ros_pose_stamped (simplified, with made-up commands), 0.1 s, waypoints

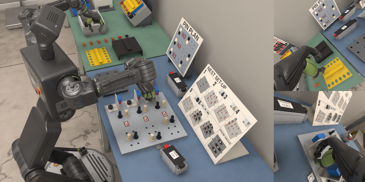R 474 -149 24, -2 -1 -100, 32 -95 0, 31, tips 15 24 125, 24 70 126, 6 70 126, -10 40 66, -21 39 59. L 444 374 220, 0 -1 -100, -94 35 0, 34, tips 15 -23 124, 24 -72 125, 6 -71 125, -10 -40 66, -21 -39 59. Base. Camera -231 -1077 1174, 41 60 -69, 82 -57 0
right_pose: {position: {x: 0.4739, y: -0.1490, z: 0.0245}, orientation: {x: 0.987, y: 0.161, z: -0.009, w: 0.002}}
right_gripper: {position: 0.0310}
right_thumb: {thumb_x: 0.0154, thumb_y: 0.0237, thumb_z: 0.1248}
right_index: {index_x: 0.0238, index_y: 0.0695, index_z: 0.1258}
right_middle: {middle_x: 0.0058, middle_y: 0.0699, middle_z: 0.1257}
right_ring: {ring_x: -0.0098, ring_y: 0.0401, ring_z: 0.0660}
right_little: {little_x: -0.0210, little_y: 0.0391, little_z: 0.0593}
left_pose: {position: {x: 0.4444, y: 0.3744, z: 0.2196}, orientation: {x: 0.571, y: -0.821, z: 0.005, w: 0.003}}
left_gripper: {position: 0.0339}
left_thumb: {thumb_x: 0.0151, thumb_y: -0.0226, thumb_z: 0.1241}
left_index: {index_x: 0.0243, index_y: -0.0716, index_z: 0.1252}
left_middle: {middle_x: 0.0061, middle_y: -0.0714, middle_z: 0.1254}
left_ring: {ring_x: -0.0100, ring_y: -0.0400, ring_z: 0.0659}
left_little: {little_x: -0.0211, little_y: -0.0392, little_z: 0.0595}
base: {forward: 0.0000, left: 0.0000, turn_left: 0.000}

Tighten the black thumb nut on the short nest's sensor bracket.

right_pose: {position: {x: 0.4748, y: -0.1480, z: 0.0256}, orientation: {x: 0.988, y: 0.157, z: -0.009, w: 0.001}}
right_gripper: {position: 0.0072}
right_thumb: {thumb_x: 0.0154, thumb_y: 0.0310, thumb_z: 0.1248}
right_index: {index_x: 0.0237, index_y: 0.0612, index_z: 0.1259}
right_middle: {middle_x: 0.0061, middle_y: 0.0626, middle_z: 0.1258}
right_ring: {ring_x: -0.0098, ring_y: 0.0401, ring_z: 0.0648}
right_little: {little_x: -0.0212, little_y: 0.0391, little_z: 0.0592}
left_pose: {position: {x: 0.4442, y: 0.3743, z: 0.2197}, orientation: {x: 0.569, y: -0.822, z: 0.006, w: 0.001}}
left_gripper: {position: 0.0341}
left_thumb: {thumb_x: 0.0153, thumb_y: -0.0217, thumb_z: 0.1241}
left_index: {index_x: 0.0243, index_y: -0.0714, index_z: 0.1253}
left_middle: {middle_x: 0.0060, middle_y: -0.0718, middle_z: 0.1254}
left_ring: {ring_x: -0.0100, ring_y: -0.0400, ring_z: 0.0654}
left_little: {little_x: -0.0208, little_y: -0.0388, little_z: 0.0590}
base: {forward: 0.0002, left: 0.0001, turn_left: 0.000}
